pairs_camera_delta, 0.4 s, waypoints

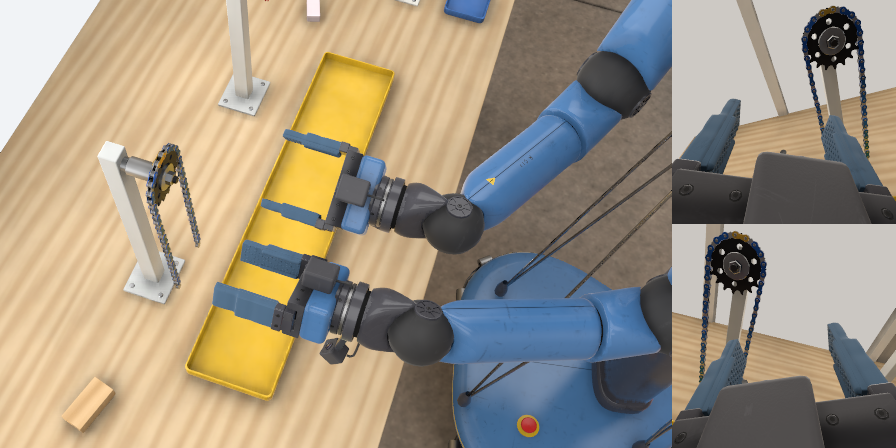R -67 -67 1016, -95 -30 11, 30 -95 3, 80. L -115 58 945, -95 -30 12, 26 -52 82, 80. Camera 1157, 5 -48 -88

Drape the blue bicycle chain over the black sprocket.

done
